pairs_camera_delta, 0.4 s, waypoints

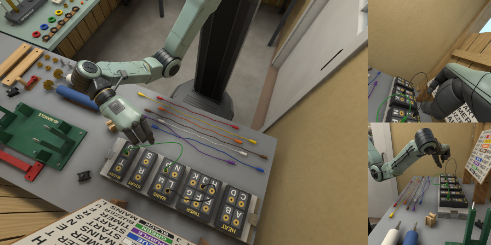R -122 50 626, 35 71 61, 61 33 -73, 12, tips 20 35 149, 21 78 150, 8 53 89, -14 48 79. Base. Camera 852, 2 -41 -91

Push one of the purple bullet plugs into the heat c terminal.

position x=+138 y=+6 z=+3 rotation rx=-16.1 ry=-15.1 rz=-12.6 grip=-1 thumb thumb_x=+0 thumb_y=+0 thumb_z=+0 index index_x=+0 index_y=+0 index_z=+0 middle middle_x=+0 middle_y=+0 middle_z=-1 ring ring_x=+0 ring_y=+0 ring_z=+0 | base forward=+0 left=+0 turn_left=+0.0
